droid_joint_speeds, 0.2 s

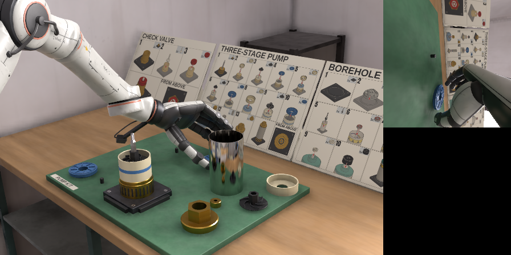R joints -22 44 89 -107 43 54, 818 115 50, 31 -67 -67, 93 35 7, 89, tips 21 11 177, 30 121 178, 6 121 178, -18 123 173, -39 125 155. Torso joints 484. Base. Camera -61 -712 594, 65 67 -36, 71 -71 -4

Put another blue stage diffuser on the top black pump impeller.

[0.00, 0.08, -0.01, -0.10, 0.01, 0.12, 0.35, 0.000, 0.000, 0.000, 0.000, 0.000, 0.000, 0.000, 0.000, 0.000, 0.000, 0.000, 0.000, 0.000, 0.000, 0.000, 0.000, 0.000, 0.000, 0.00]
